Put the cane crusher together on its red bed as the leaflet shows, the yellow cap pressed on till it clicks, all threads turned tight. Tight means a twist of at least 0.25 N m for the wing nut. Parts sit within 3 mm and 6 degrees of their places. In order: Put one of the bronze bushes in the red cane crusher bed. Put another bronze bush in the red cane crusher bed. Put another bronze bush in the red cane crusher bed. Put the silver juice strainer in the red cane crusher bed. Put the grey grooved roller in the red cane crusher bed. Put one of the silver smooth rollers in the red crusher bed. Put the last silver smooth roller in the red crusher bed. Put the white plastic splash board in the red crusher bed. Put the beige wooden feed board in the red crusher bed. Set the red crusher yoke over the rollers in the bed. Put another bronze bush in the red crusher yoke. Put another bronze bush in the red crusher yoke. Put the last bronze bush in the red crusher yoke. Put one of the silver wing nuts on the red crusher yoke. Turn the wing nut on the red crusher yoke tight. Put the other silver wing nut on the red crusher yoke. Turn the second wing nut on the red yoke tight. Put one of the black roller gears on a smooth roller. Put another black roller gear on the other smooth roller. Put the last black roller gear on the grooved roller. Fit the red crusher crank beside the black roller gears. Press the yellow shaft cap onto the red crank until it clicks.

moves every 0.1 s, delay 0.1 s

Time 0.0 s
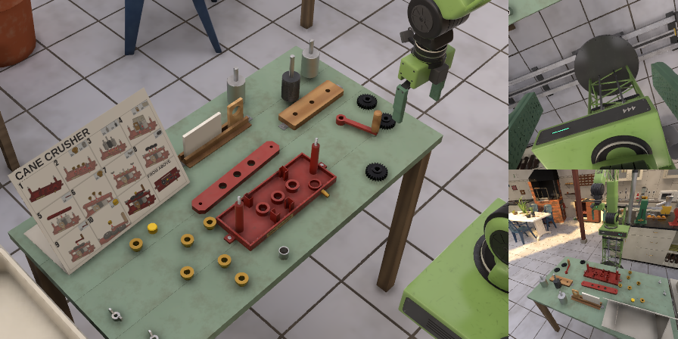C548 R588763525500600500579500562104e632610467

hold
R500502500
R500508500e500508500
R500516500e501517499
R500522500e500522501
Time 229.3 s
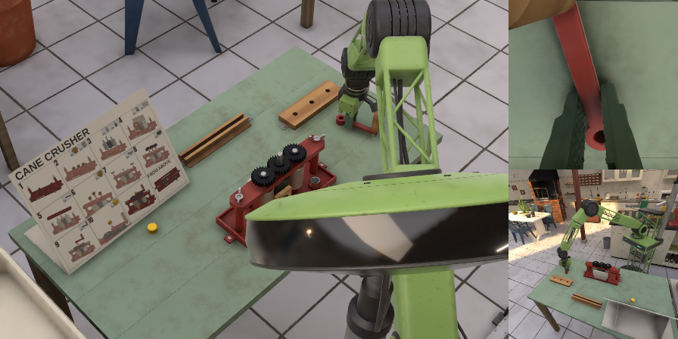C548 R573879628500600500451500413015e576729551

R496465494500497500500
R492461489500494500500
R486459482500490500500
R481460475499486500500
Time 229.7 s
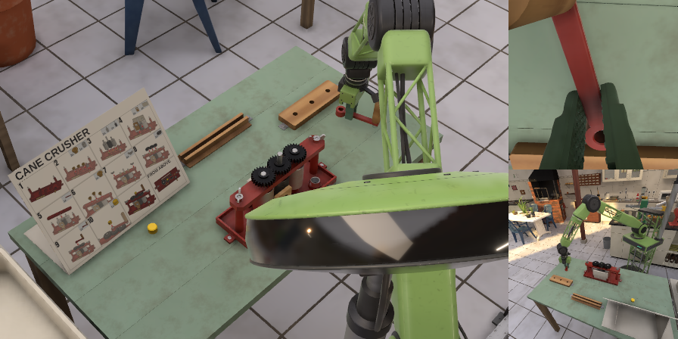C548 R571866625500600501454500411015e575719545

R476465469499483500500
R474468465499481500500
R472472462499479499500
R471475461500478499500
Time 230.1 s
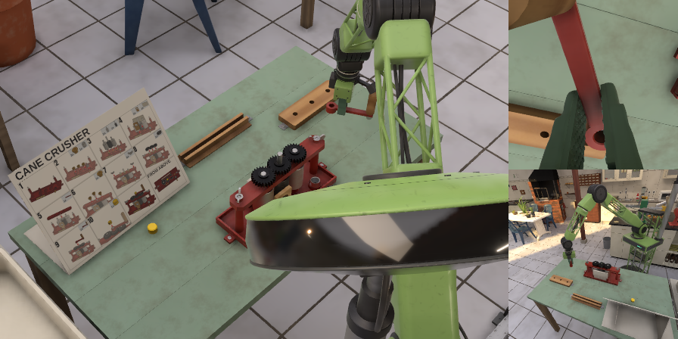C548 R562851612499600501477500403015e569703534

R470477460500478500500
R470477460499478500500
R470478460499478500500
R470478460499478500500
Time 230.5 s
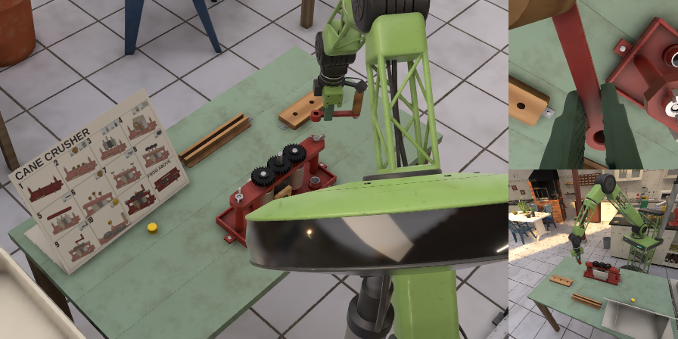C548 R549840595500600501511501401015e561689521

R470477460499478500500
R470479460500478500500
R470480460500478500500
R470481460500479500500
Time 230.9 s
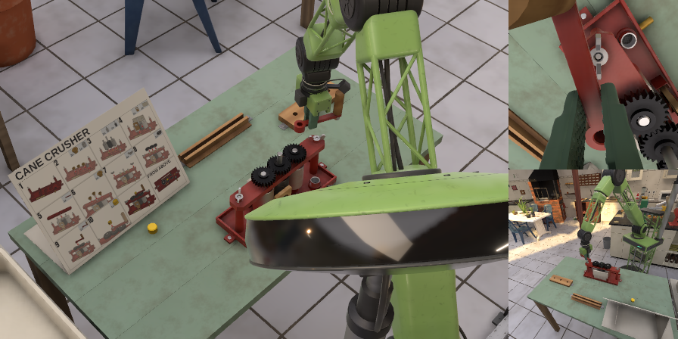C548 R536831577500600501543501410015e554677507

R472488464499480499500
R477495469499483499500
R485504481500489500500
R493509491500495500500
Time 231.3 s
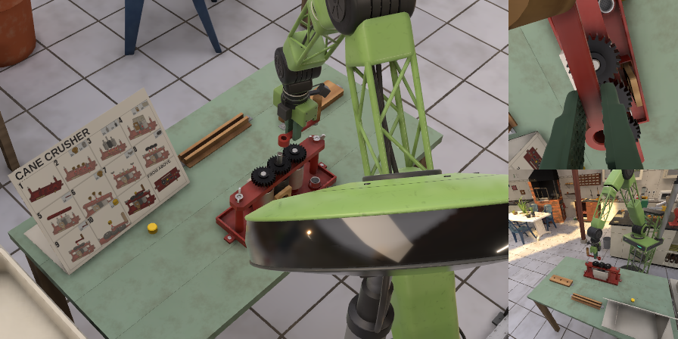C548 R524826561500600500568500426015e547670496

R498508498
hold
hold
hold
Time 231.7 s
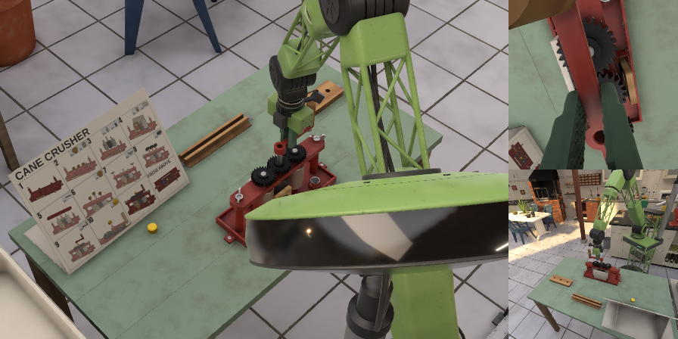C548 R523829559500600500571500430015e545671496

R500500500
R501501499
R501503500
R500505500
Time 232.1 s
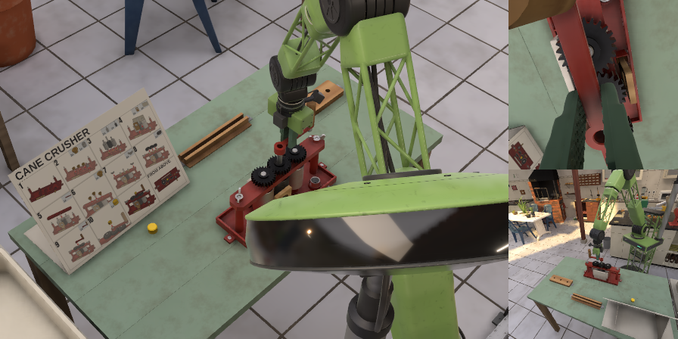C548 R523829559500600500571500429015e545671496

R500505500
R500505500
R500505500
R500505500
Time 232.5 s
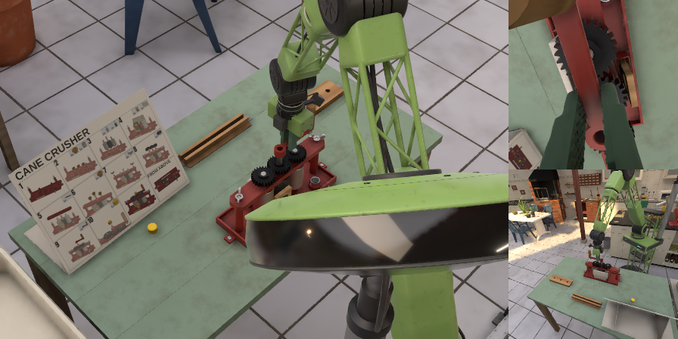C548 R523831559500600500571500429015e545672498

R500505500
R500505500501500500500
R500505500
R501505500
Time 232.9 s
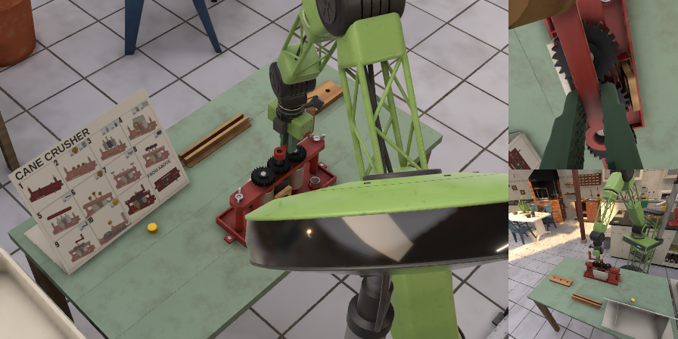C548 R523834559500600500571500429015e544674499

R500506500
R500505500
R500504500
R500505500
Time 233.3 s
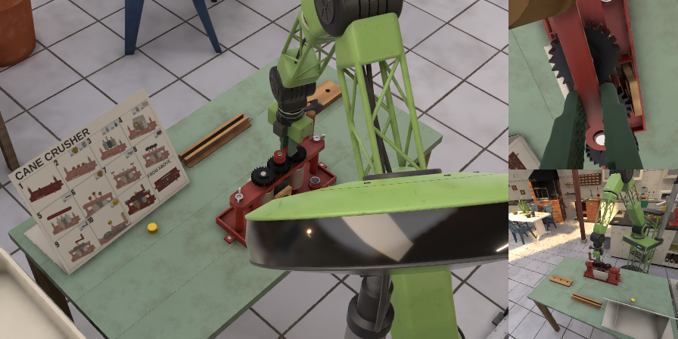C548 R523836559500600500571500429015e544675501

R500505500
R500503500
hold
hold
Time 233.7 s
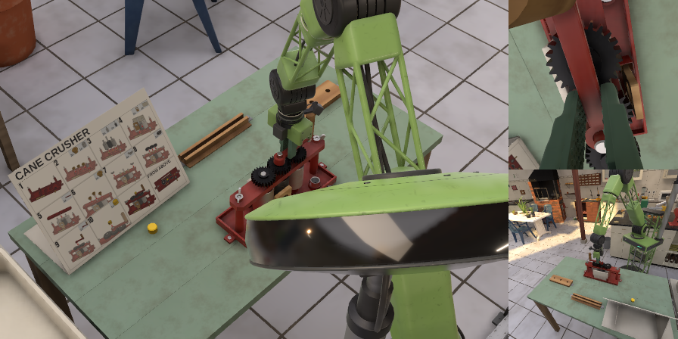C548 R523838559500600501571501429015e543676502

R500501500500500500511
hold
hold
hold
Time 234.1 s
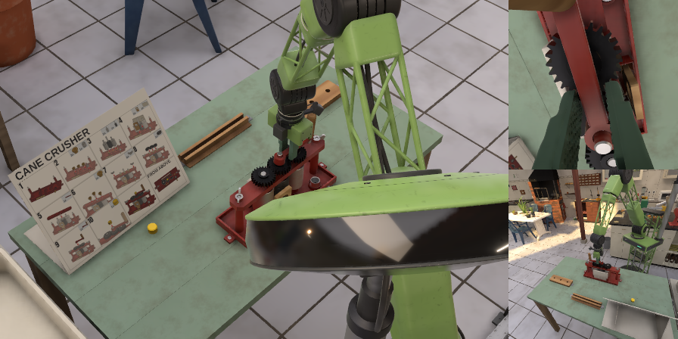C548 R523839559500600500571501429026e543676502

R500496500
R500490500
R500482500500500500522
R500475500
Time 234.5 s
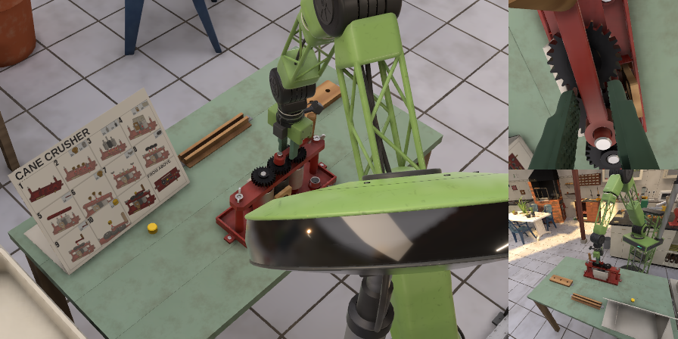C548 R523837559500600500571500429026e544675501

R501473500
R501477500
R500485500
R499493500
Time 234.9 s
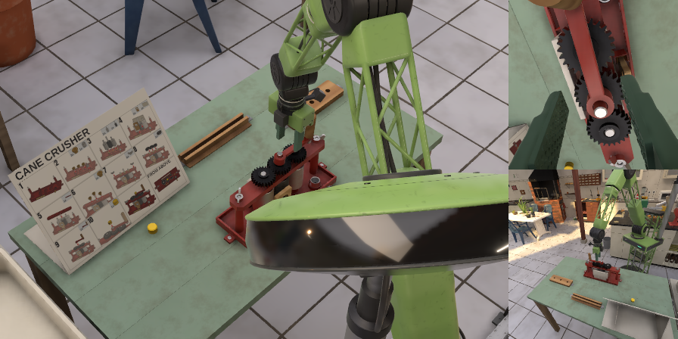C548 R523826559500600501571501429048e546669494

hold
hold
hold
B500500503
B500500513
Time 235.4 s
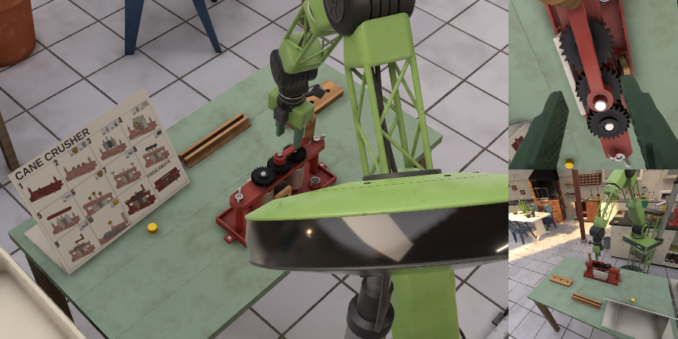C548 R523824559500600500571500429048e547668493

R500500500 B501499528
B501498544
B502498556
B502498564
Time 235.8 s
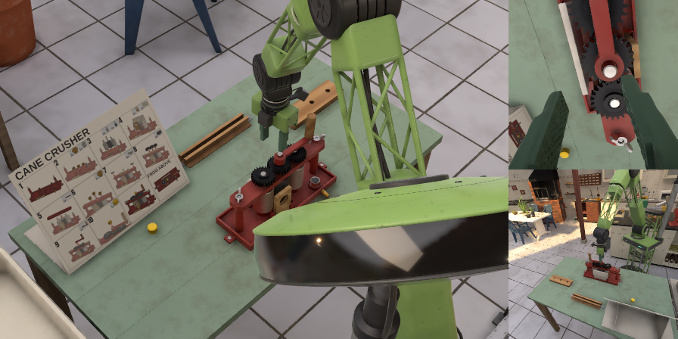C548 R510824554500600500576500435048e539668490

B501497569
B501497570
B502497567
B501497560
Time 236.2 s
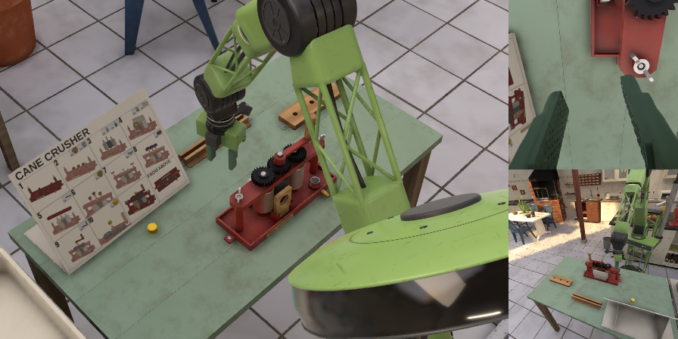C548 R477824536500600500588500452048e518668480

B500498550
B501499536
B501499521
hold
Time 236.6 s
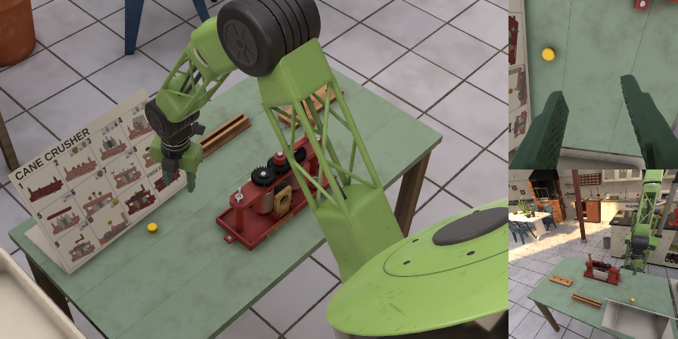C548 R455824518500600501594500466048e505668469

hold
hold
hold
hold
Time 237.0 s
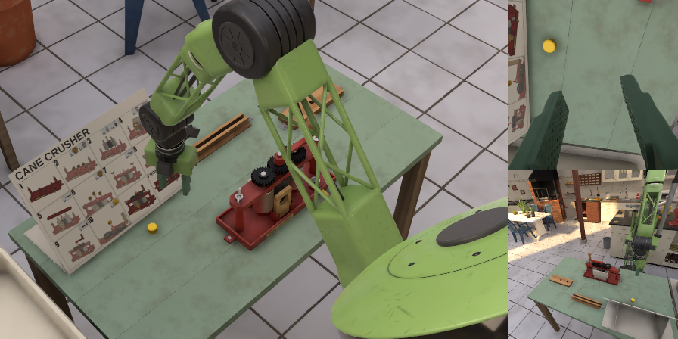C548 R454824517500600500594500467048e504668468

R496505502500497500500
R491511504500494500500
R485523506500491500500
R482534507500489500500
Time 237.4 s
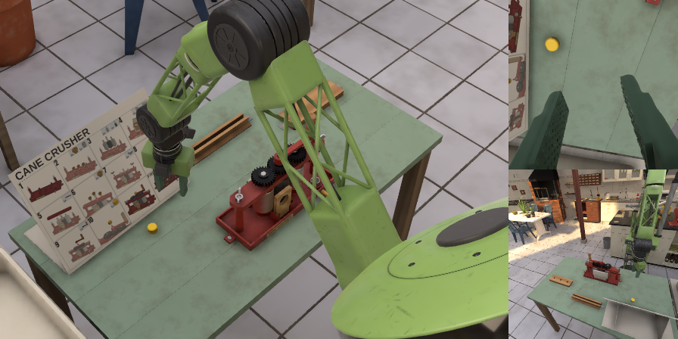C548 R451827518500600500596501473048e502670470

R481541508500489500500
R481542508500488500500
R482542507500488500500
R481543508500489500500
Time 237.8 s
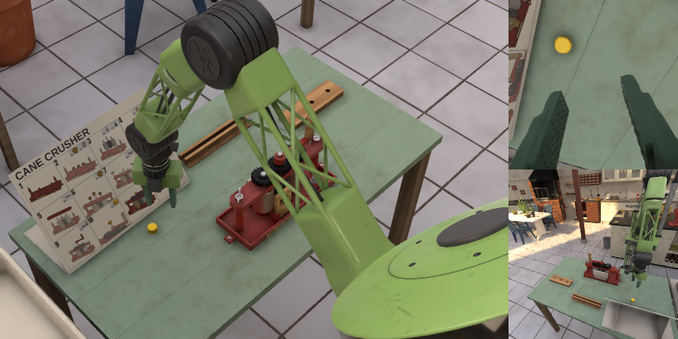C548 R443845521500600500600500491048e490682478

R483543508500489500500
R485541506500490500500
R488533504500493501500
R493523503501496501500
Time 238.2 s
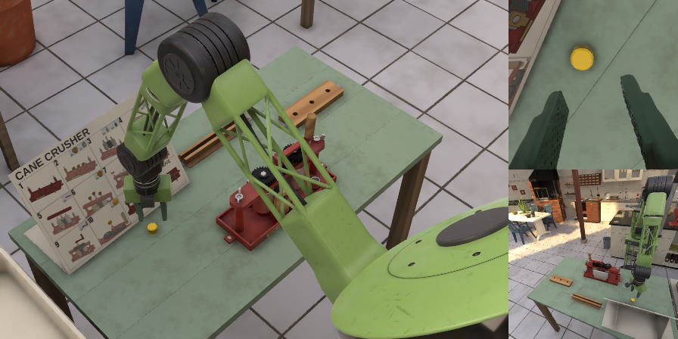C548 R436863524501600499600499506048e479697486

R497511502501498500500
R499504500
hold
hold
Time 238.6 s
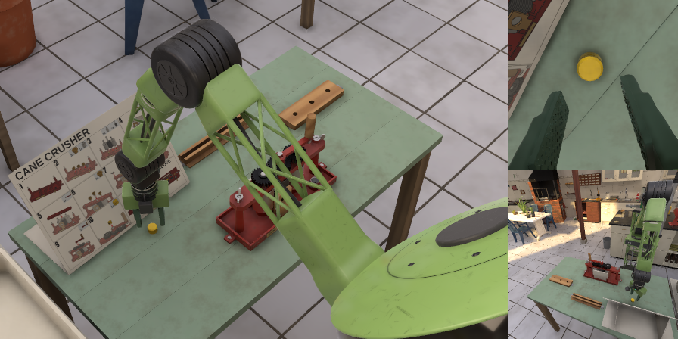C548 R435868525500600500600500509048e475703488

R499507505
R499514509
R499520508
R500520503500500501500
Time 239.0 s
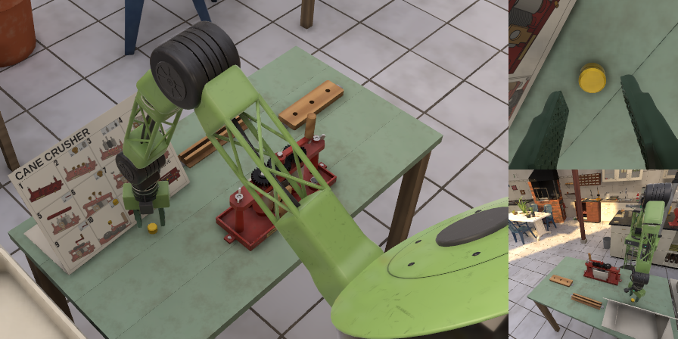C548 R435872527500600500600500509048e474705490

R500517500
R501513500
R500507500
hold
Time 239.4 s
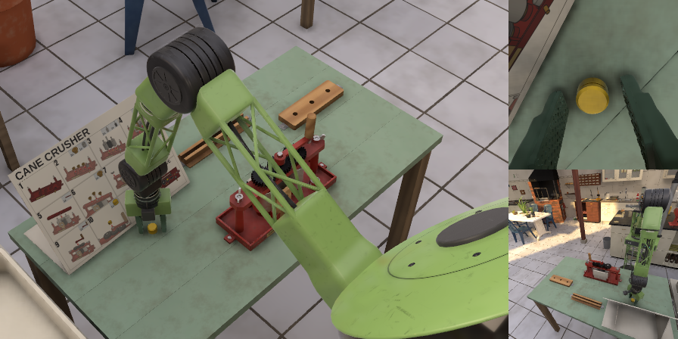C548 R435879528500600500600500509048e472711494

hold
R500500500500500500466
hold
hold
hold
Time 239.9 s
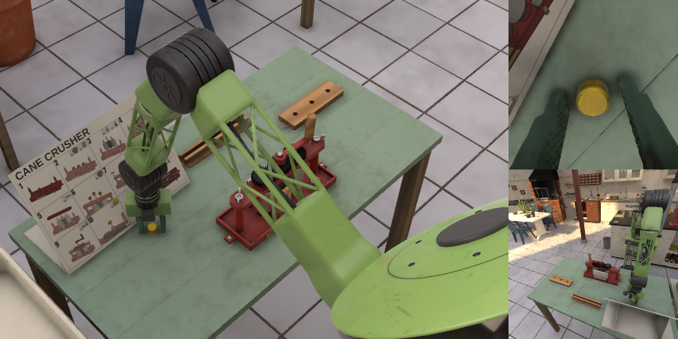C548 R434879528499600500600501509041e472711494

hold
hold
hold
hold
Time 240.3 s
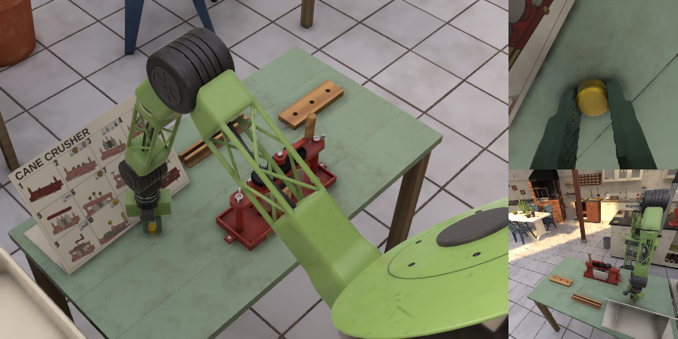C548 R434879528499600500600501509024e472711494

R501490500
R504479501
R514469504500499500500
R524467507
